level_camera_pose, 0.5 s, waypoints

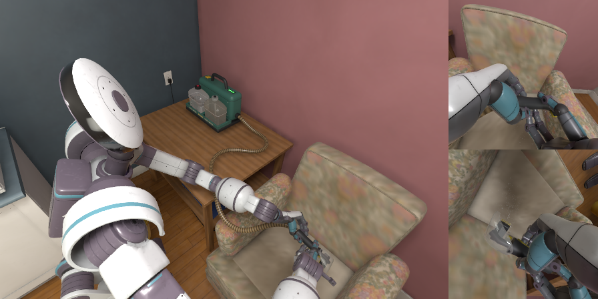R 408 1063 486, 58 24 77, -38 92 0, 31, tips 21 30 153, 29 83 154, 6 80 154. L 369 1038 525, 46 73 -50, -65 -11 -76, 25, tips 21 -32 153, 28 -79 154, 6 -75 155. Base. Camera 1797, 0 68 73, 100 0 0
R602766372558524577462592500031t500500500i500500500m500500500 L592760381546573450435489424025t500500500i500500500m500500500 B500500500

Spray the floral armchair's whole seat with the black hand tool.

R610767361560526576468594493017t500536488i500476492m500496499 L601761371551567446435488425010t507465487i501523491m500509496
